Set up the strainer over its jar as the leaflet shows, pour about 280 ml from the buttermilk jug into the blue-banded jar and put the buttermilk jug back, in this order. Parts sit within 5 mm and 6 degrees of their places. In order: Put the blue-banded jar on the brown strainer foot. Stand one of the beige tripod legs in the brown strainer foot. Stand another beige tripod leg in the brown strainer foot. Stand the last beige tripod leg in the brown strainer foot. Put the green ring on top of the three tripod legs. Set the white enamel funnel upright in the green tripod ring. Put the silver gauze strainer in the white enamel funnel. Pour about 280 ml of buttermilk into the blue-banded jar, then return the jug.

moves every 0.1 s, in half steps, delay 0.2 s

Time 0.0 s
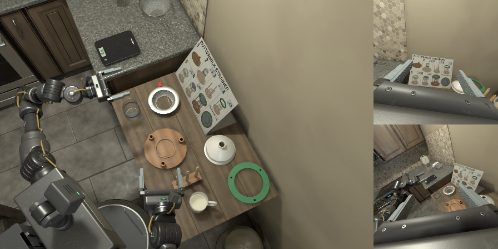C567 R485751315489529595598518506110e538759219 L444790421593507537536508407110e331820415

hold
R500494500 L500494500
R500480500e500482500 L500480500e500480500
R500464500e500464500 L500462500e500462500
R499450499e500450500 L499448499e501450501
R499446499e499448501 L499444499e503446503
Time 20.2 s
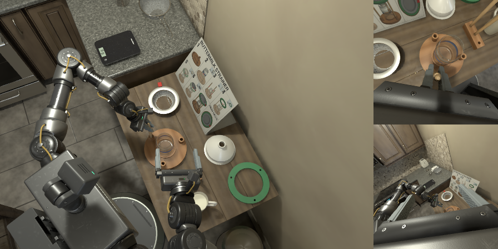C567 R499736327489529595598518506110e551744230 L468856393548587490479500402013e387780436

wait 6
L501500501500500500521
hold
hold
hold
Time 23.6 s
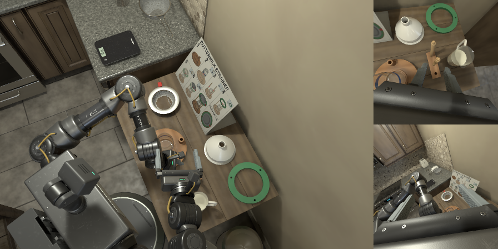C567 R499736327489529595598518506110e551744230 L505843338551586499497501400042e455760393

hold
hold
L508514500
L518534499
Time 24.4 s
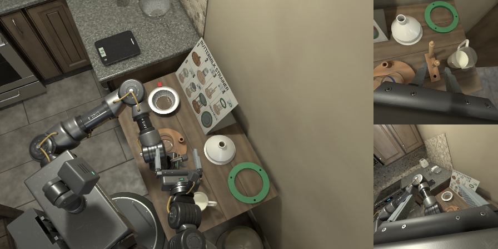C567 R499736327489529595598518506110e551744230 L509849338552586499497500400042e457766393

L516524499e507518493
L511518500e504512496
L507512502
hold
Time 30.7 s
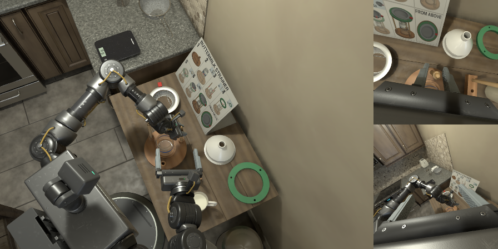C567 R499736327489529595598518506110e551744230 L507855391549585519536500407034e433773419

L455418476499504501500
L458420471500510503500e476428498
L477438453500518503503
L504462429501526501500
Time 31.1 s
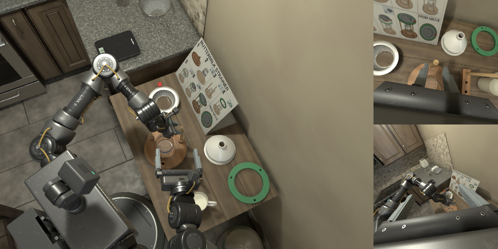C567 R499736327489529595598518506110e551744230 L498840387549585517533500406034e428760420

L529486406499532501507
L543498395499536501500
L547506393499538501500
L547506393500538500500e562508449
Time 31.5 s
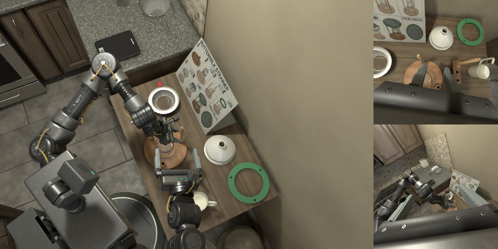C567 R499736327489529595598518506110e551744230 L501835373551586508517500401041e432756416

L546512398500536500500
L547522405500534500500
L544532425500530500504
L536536454500524500500
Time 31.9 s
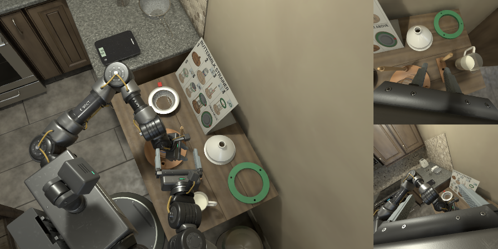C567 R499736327489529595598518506110e551744230 L510837352550586496492500400041e444758407

L522528482500514500500
L509514497499506499497
L501502501499502499500
hold
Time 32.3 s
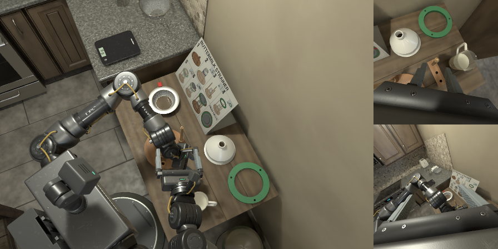C567 R499736327489529595598518506110e551744230 L517843344549586489477500403045e451765401

hold
L500500500
hold
hold
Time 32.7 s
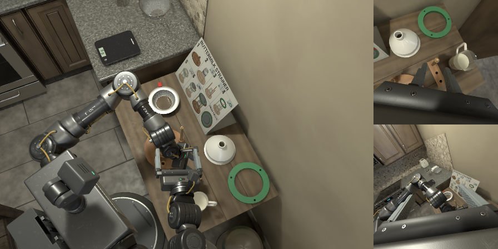C567 R499736327489529595598518506110e551744230 L517843344549586488477500403042e451766402

hold
L509518497
L521540493
L531558492
L536560491
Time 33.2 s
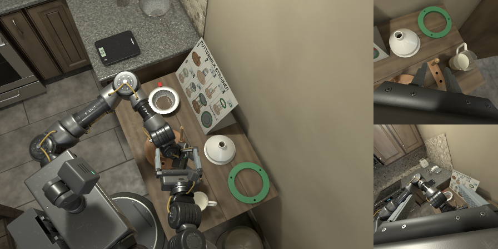C567 R499736327489529595598518506110e551744230 L518845344549586488477500403042e452769401

L528552492
L520536495
L513522496
L509518497
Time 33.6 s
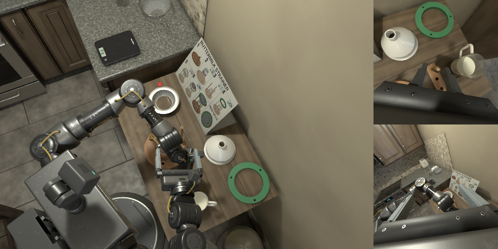C567 R499736327489529595598518506110e551744230 L524856342549586488477500403042e456777397

hold
L503504500
hold
L500500500500500500460
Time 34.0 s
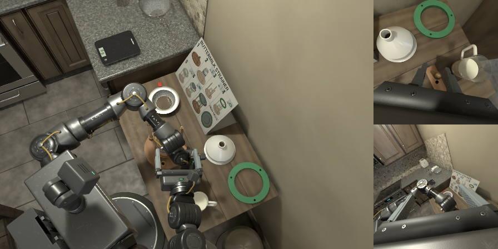C567 R499736327489529595598518506110e551744230 L526859342549586488477500403042e456779396

L500500500500500500460
L500500500500500500460
L500500500500500500472
hold
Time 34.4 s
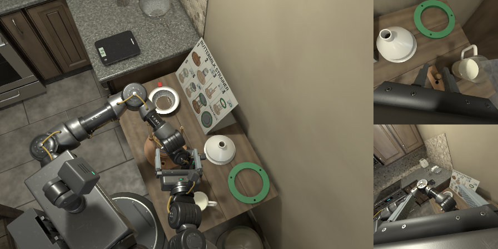C567 R499736327489529595598518506110e551744230 L526859342549586488477500403028e456779396

hold
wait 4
L497480500
L497458500
L499428501
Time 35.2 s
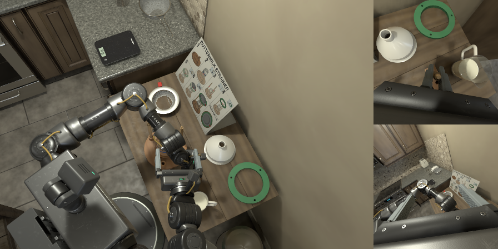C567 R499736327489529595598518506110e551744230 L526858342549586488477500403013e456778396

L493416501501502501500e492430500
L471420511500504500500
L446440519500504500500
L420464529500504500500
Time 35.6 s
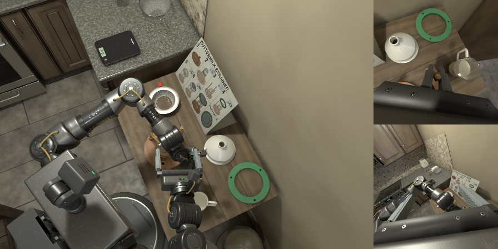C567 R499736327489529595598518506110e551744230 L524843342549586488476500403013e454766398

L406478535500506500500
L399488536499506501500
L399490536500506503500
L399494536500506503500
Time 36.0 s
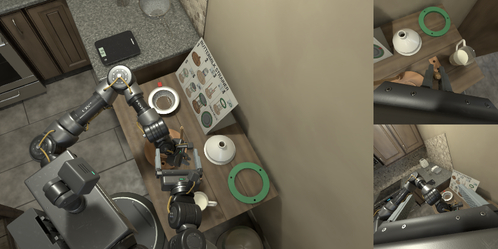C567 R499736327488529595598518506110e551744230 L509838348549586486473500404013e446762406

L403500535501506501500e430492554
L420522529500506500500e443512544
L442542520
L470552509499502501500
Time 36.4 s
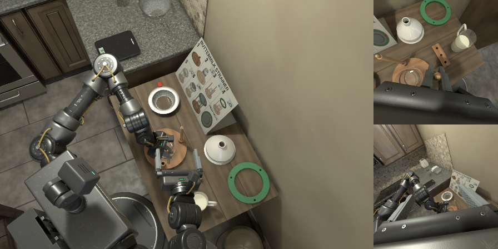C567 R499736327489529595598518506110e551744230 L488838355548586485469501405013e429761419

L490546504
L500530500
hold
hold
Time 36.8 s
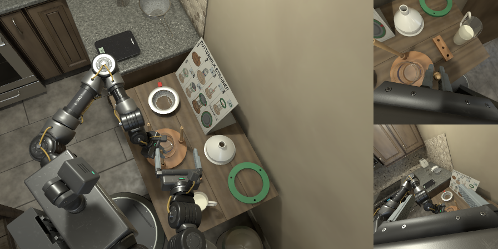C567 R499736327489529595598518506110e551744230 L484847357548586484468500405013e427769422

hold
hold
L500502500
L500506500
L500510500
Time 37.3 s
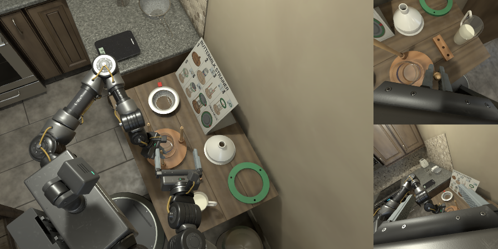C567 R499736327489529595598518506110e551744230 L484847357548586484468500405013e428769422

L499512501
L499512501
L499512501
L500512500
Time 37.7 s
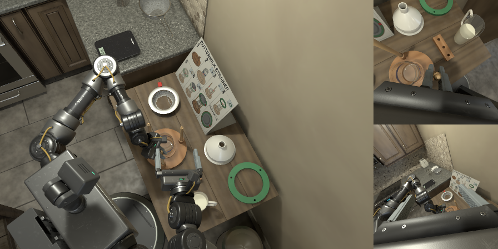C567 R499736327489529595598518506110e551744230 L484848357548586484468500405013e428771422

L499512499
L500512500
L500512500
L500512500
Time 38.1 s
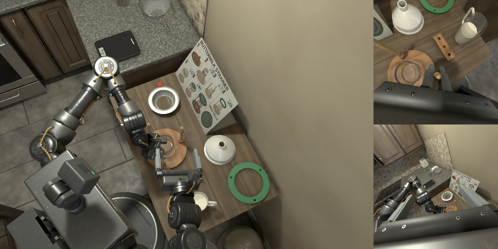C567 R499736327489529595598518506110e551744230 L484851357548586484468500405013e428774422

L499510499
L499510499
L500512500
L500512500
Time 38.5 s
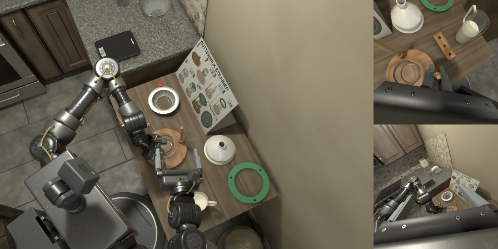C567 R499736327489529595598518506110e551744230 L484853357548586484468500405013e428776422

L500512500
L500508500
hold
hold
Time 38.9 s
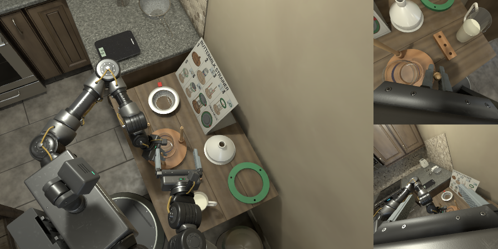C567 R499736327489529595598518506110e551744230 L484856357548586484468500405013e428778423

hold
L499500499500500500521
hold
hold
hold
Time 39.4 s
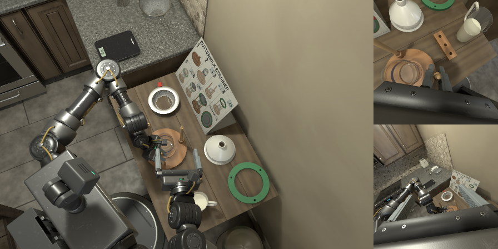C567 R499736327489529595598518506110e551744230 L484856357548586484468500405022e428779423

R506512500497500500500 L494490503
R517534503492500497500 L484472507
R531564506483498497496 L471446511
R544590508477498497500 L459422515e462418512
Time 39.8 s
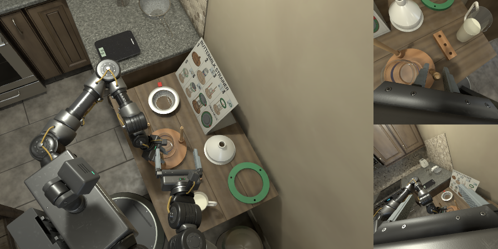C567 R500738327489530595598518506110e552745230 L484855357548586484468500405034e427776423

R552606508475498497491 L456416523500498500500e449412513
R554612507472496494500 L463422533500490500500e443416510
R554612507472496494493 L483442558500482500500e437448516
R555612508472498494500 L505464589500472500500e432476521
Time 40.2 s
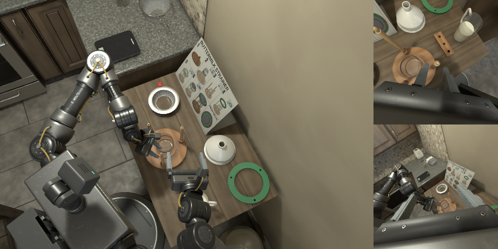C567 R507753329488543590598517505100e554752230 L477842360548586484468500405034e420764425

R558614508472498494492 L522486615500468500500e430502525
R556614510472498494500e507532504 L527502624500464500500
R555612508472498494492e506522506 L523506625501464499500
R555610505472498494500e507522513 L515508622501466499500
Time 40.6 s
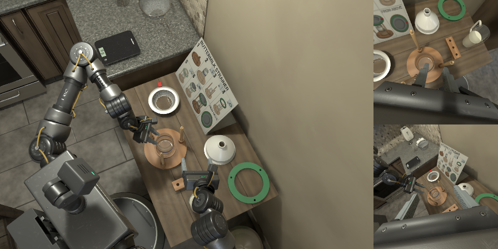C567 R519778330488561578599513505085e557764231 L477834378551586494487500401034e404759430

R555612503470498495492e507520519 L500510624501464499500
R555612505470498495500e505514523 L485512623501464499500
R555608508472498494494e505512528 L468512620501464499500
R555608505473498492500e504508533 L451512614501466499500
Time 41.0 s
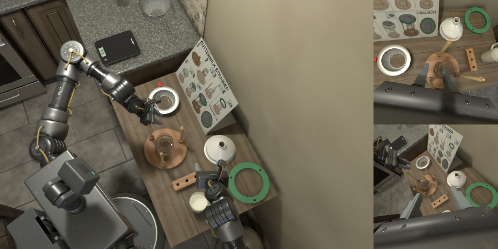C567 R530801331489576564599510504069e558767234 L479836403551586506512500401034e393763433

R556610504472498494497e505512540 L436510606501464499500
R555608503472498494500e505516545 L426510596501464499500
R555608505472498494500e503518555 L418510590501464499500
R555608505472498494500e502518559 L413510586500466500500
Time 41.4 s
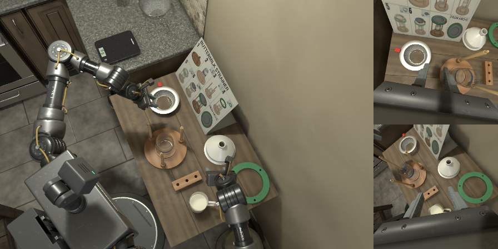C567 R540820333491586550600508505061e559769239 L471838423549585517533500405034e382765435

R555608505472498494500e499510565 L419508572500470500500
R556608504472498494500e496512571 L435506554501476499500
R556608504473498492500e491520578 L458504532501484499500
R554608504473498492500
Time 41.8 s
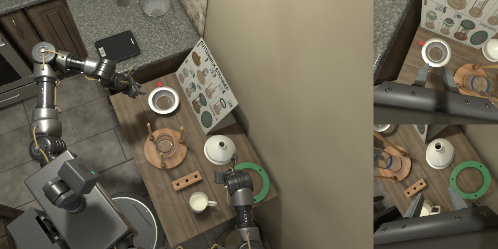C567 R553845334494595530600505506061e559773254 L452840441544585529555500417034e362769434

R551610504473496492500 L497500503
R548608504473498495500
R537596504476498495500
R523574503482498495500
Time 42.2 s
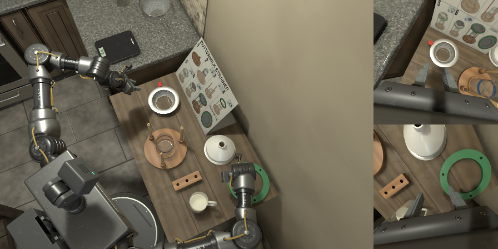C567 R563866334497599512600502508061e556781271 L449840444543585532559500419034e360770434

R510546502490498496500
R503522500496500496500
hold
hold
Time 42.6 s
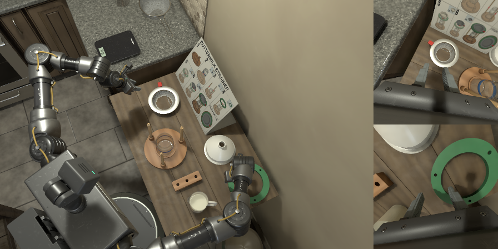C567 R568880335499600500600501509061e552787281 L449841444543585532559500419034e360770434

hold
R501518501
R501538501
R501558499
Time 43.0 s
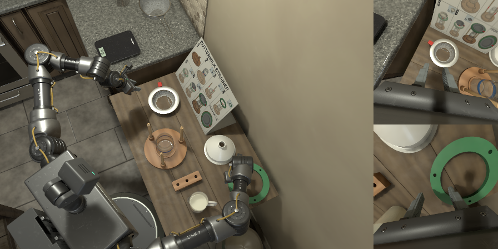C567 R568880334500600500600500508061e552787281 L449841444543585532559500419034e360770434

R501560501501500501500
R500550500
R500534500
R500522500
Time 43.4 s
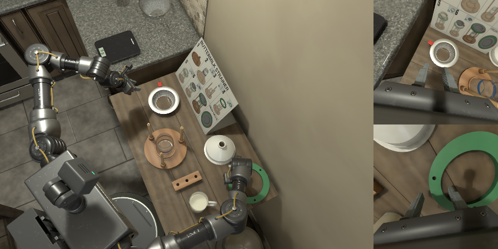C567 R568891335500600500600500508061e550795283 L449841444543585532559500419034e360770434

R499520499
hold
R500504500
hold
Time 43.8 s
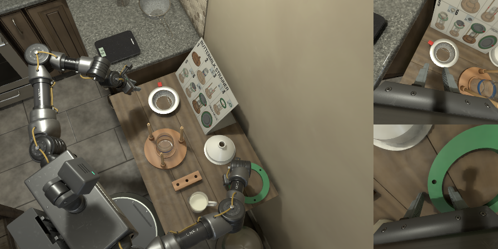C567 R568896335500600500600500508061e549798284 L449841444543585532559500419034e360770434

R500500500500500500460
R500500500500500500460
R500500500500500500460
R500500500500500500460
